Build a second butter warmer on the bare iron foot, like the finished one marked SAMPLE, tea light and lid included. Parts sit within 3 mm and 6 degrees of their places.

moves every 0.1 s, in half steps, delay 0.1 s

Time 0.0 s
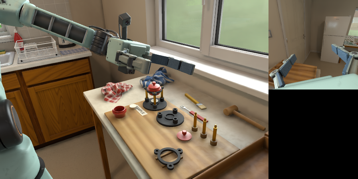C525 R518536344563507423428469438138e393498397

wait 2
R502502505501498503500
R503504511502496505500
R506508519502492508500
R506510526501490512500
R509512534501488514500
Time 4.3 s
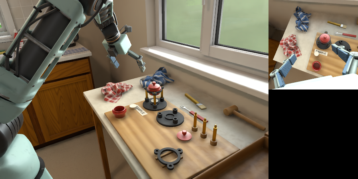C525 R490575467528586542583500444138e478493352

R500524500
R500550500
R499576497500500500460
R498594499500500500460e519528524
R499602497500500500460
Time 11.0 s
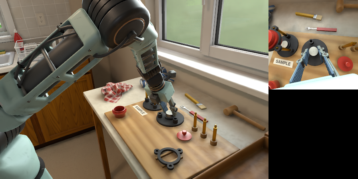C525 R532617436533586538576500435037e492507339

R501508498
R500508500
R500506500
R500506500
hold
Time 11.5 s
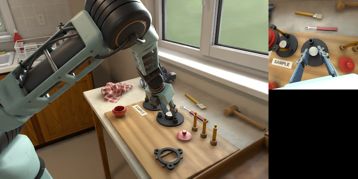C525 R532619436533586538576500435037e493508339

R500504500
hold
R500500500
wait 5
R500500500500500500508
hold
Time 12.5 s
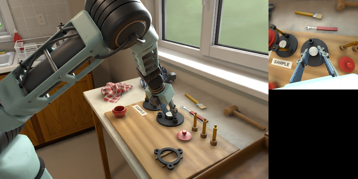C525 R532619436533586538576500435037e493508339

hold
hold
R500498500
R501486494500504500500
R507470483500508500500
R518450471500518500500
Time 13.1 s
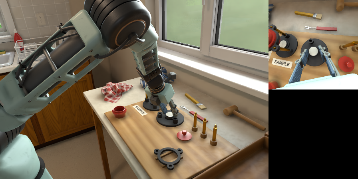C525 R532618436533586538575500434045e492507339

R530440462500528500500
R538440459501534498500
R542446457501536498500e474470488
R543458458501536498500
R545470458501536498500
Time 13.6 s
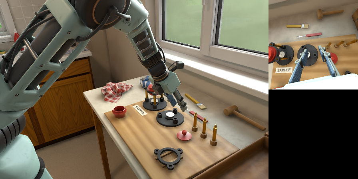C525 R540603426542586529556500417045e485497335

R541490461500534500500
R540510465498530499500
R531540471499526497500
R523560478501520498489e524528520
R514560487500510500500e526530514
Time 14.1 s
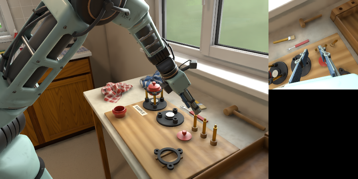C525 R551603415550585515528500404045e484497338

R506552494500504500500e520526513
R500536500e513518509
R500522500
hold
R500502500
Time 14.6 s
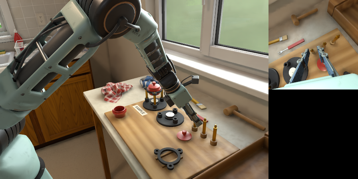C525 R553616414551585513523501403034e489503341

hold
hold
R500506500500502500494
R499512502
R501514503
R502510501499500497500
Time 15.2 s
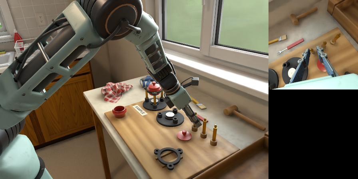C525 R553617414551585512522501403028e489504341

R500506500
R497502501500500500500
R500500500
R500500500500500500472
R500500500
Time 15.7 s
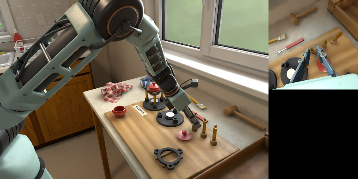C525 R553619414551585512522500402028e490504342

hold
hold
hold
hold
R500498500
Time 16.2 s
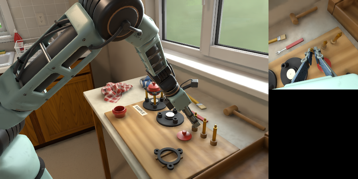C525 R553619414551585512522500402011e490504342

R500486500
R500470500
R500448500
R499432502e476470480
R491432516500494500500
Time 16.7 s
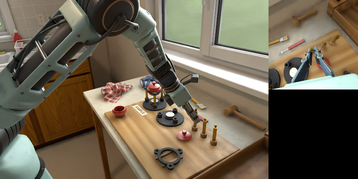C525 R553612414551585512522500403011e487501341

R485448533500486500500
R475472559500478500500
R467494578500470500500
R465510581500468500500
R465518577500470500500e523528521
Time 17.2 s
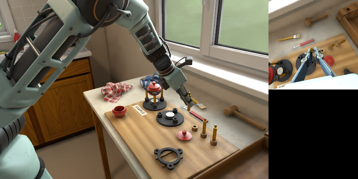C525 R547601426549585520538500407011e484498341

R471522566502474501500
R476524557502478501500
R481522544500482500500
R486520531500488500500
R491518516
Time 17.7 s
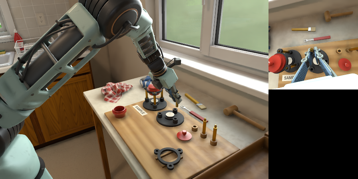C525 R540607443543585530558500418011e489505348

R498512504
hold
R498502499500498500500
hold
R500500500
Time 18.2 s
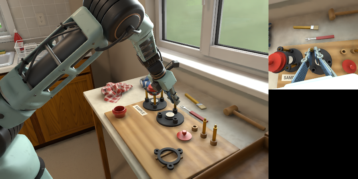C525 R539610445542585532560500420011e490506349

hold
R500504500
R500506500
R500508500
R500508500
R500510500
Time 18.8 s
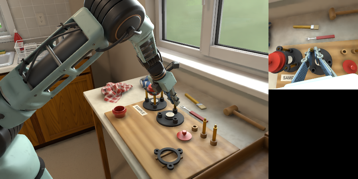C525 R539611445541585532561500420011e491507349

R500510500
R500510500
R500510500
R500510500
R500508500
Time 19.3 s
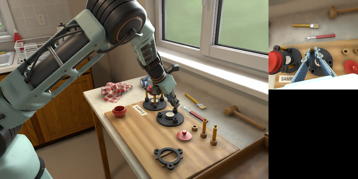C525 R539614445541585532561500420011e491508350

R500510500
R500510500
R500506500
hold
hold
R500502500500500500523
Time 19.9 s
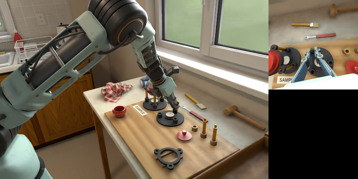C525 R539616445541585532561500420011e492509351

hold
hold
hold
hold
hold
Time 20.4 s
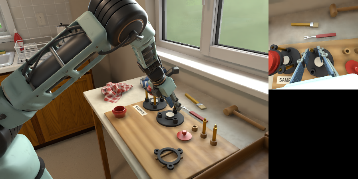C525 R539616445541585532561500420034e492509351

R497492496
R492482493
R483464486e486474479
R473442479e474458468
R473428470500504500500e466448461
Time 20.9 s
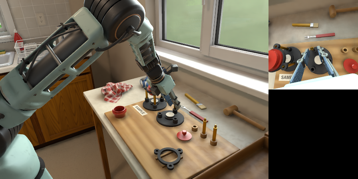C525 R537612444542585532561500420034e490506349

R484428462500506500500
R505434448499512502500
R527438433499520502500
R544450426499526502500
R556464421499528502500
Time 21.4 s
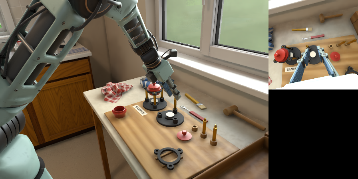C525 R536593431545585528553500415034e480492338

R564484419499530502500e496496470
R565506422500530500500e507508479
R560534430500528500500
R552562442500524500500
R538576459498516499500
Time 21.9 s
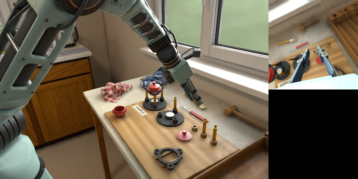C525 R552592410549586515527501404034e479492331

R523580474498510499500
R512572486e530532512
R504560493500502500500e525528509
R501544498500502500500e518520509
R500528500e511514508
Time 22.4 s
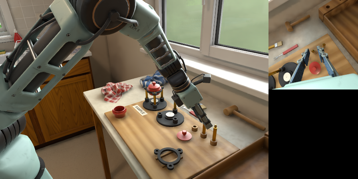C525 R559612403550586510519501402034e487500334

R500514500
hold
hold
hold
R500506500500500500494
R499512502500498500500
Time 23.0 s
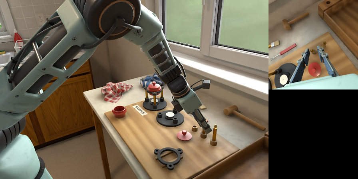C525 R559615403550586510518501402034e489502335

R499514502
R500510500
R500506500
hold
hold
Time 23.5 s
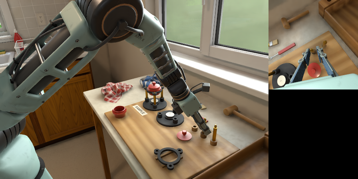C525 R559618403550586510519501402028e490503336

R500498500498500499472
hold
R500500500500500500500
hold
hold
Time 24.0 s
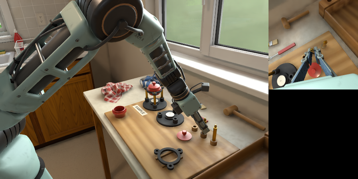C525 R559618403550586510519500402012e490503336

hold
R500498500
R500486500
R500468500
R500446500
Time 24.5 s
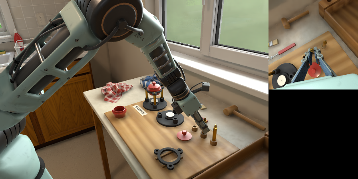C525 R559617403550586510519500402011e489503336

R496432503e475472482
R483436516500494500500
R467450532500486500500
R445470552500478500500
R430490567500472500500
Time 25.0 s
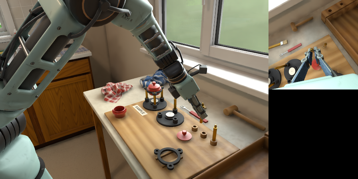C525 R555602406550586513524500403011e483495333

R422504574500470500500e495494518
R422512574499470502500
R426516569499470502500
R433518566502472501500
R439518558502476501500
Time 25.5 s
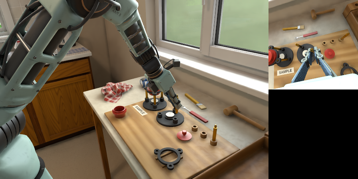C525 R534602426545586525550499413011e481493339

R448520547500480500500e509512521
R459518537500484500500
R471516528502488501500
R485514515
R493512505
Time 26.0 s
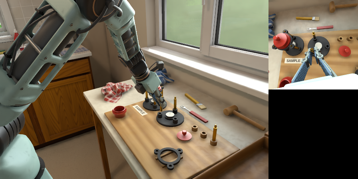C525 R521608438539586533564500423011e482496344

R497508501
hold
hold
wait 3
R503502499
R503506499
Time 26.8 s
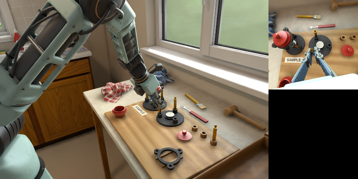C525 R520609438539586533565500424011e483497345

R500508500
R497508501
R498510499
R500510500
R502512501
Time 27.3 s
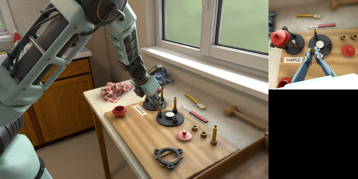C525 R520611438539586533565500424011e484497346

R502510501
R502510501
R500510500
R500510500
R500510500
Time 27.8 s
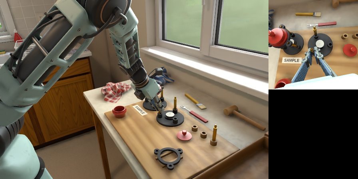C525 R520615438539586533564501424011e485499347

hold
hold
R503502499500500500523
hold
hold
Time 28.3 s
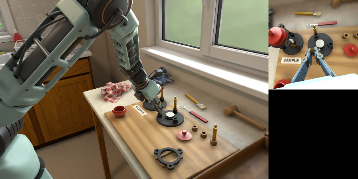C525 R520616438539586533565500424011e485500348

R499500502
hold
hold
R498498499
R494488494
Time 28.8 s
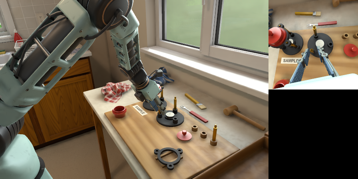C525 R520616438539586533564500424034e485500348

R490476490e489482483
R478454481e474466472
R473436474e455450466
R479428468e445448459
R494428460499504502500e445452454
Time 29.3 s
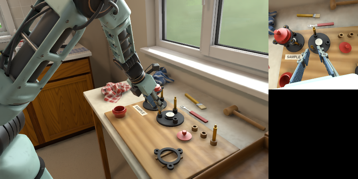C525 R516606434539586534564500424034e479492342

R520436450499510502500e456464451
R547444443500514500500e472478451
R565456439500516500500e484490453
R572466439500518500500
R579476438500518500500
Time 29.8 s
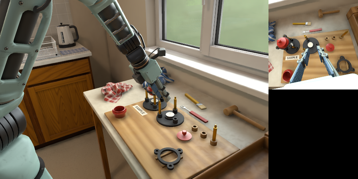C525 R524590420542586530557500418034e469484329

R581486439500518500500
R583500438500520500500
R581510442498520499500e526522485
R579526447498518499500
R575540450501516498500
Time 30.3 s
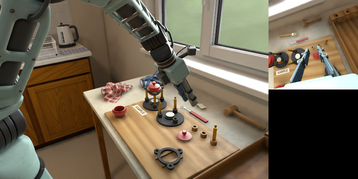C525 R546587404546586521541501409034e472487322

R564556457501514498500
R553568465498512499500
R537574477498508499500
R522572485501506498500e534534509
R511558492
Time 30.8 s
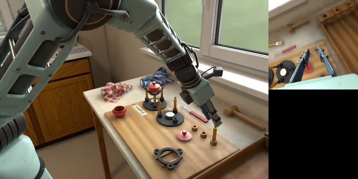C525 R563603393548586515530500405034e483497323

R504548497
R499532502
R500518500
R500508500
hold
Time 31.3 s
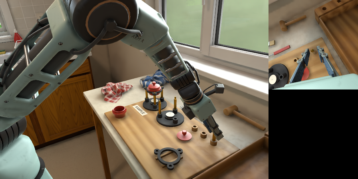C525 R564615392549586515529501404034e488502325

hold
R500500500
R500502500500500500494
R500508500498500499500
R500512500
R500514500
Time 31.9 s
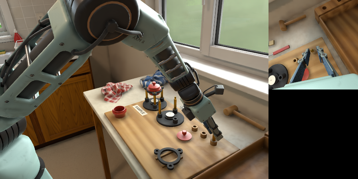C525 R564616392549586515529500404028e488502325

R500512500
R500506500
hold
hold
R500500500500500500472
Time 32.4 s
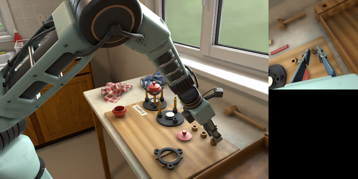C525 R564618392550586515529500404028e489503326

hold
hold
hold
hold
hold
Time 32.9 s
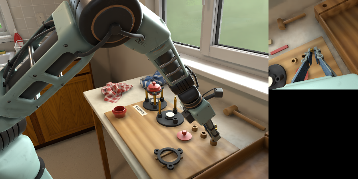C525 R564618392550586515529500404011e489503326

R500494500
R500480500
R500460500
R498440499e479478484
R494434506
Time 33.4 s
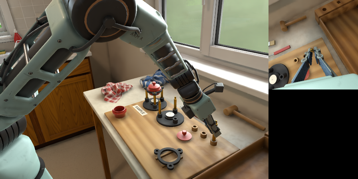C525 R564612392550586515529500404011e487501325

R487442516499496502500
R471456537500490500500
R453476558500486500500
R440494572500484500500
R435508579500482500500e501496528
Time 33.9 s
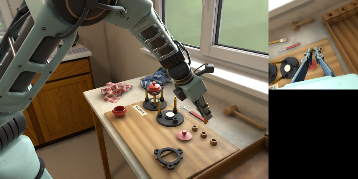C525 R556600401548586518536500407011e481495325

R438514573500482500500
R443520567502482501500
R453520558502484501500
R457520550500488500500
R467518541500490500500
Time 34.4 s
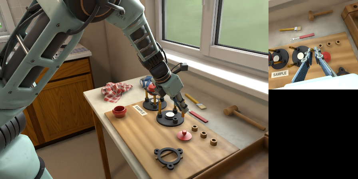C525 R541605420545586526550500414011e482494334

R474516531500492500500
R483516518501494503500e510512507
R492514507e511512501
R499510502e506506501
Re502502501
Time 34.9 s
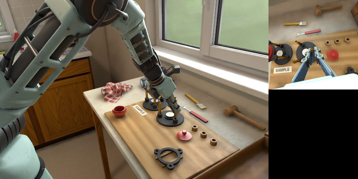C525 R536609426542586528555500416011e484497338

hold
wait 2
R498500499
R498504499
R500508500499500497500
R500510500
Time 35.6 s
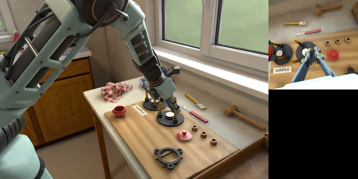C525 R535610426542586528555500416011e484497339

R498510499
R500510500
R500510500
R500510500
R500508500
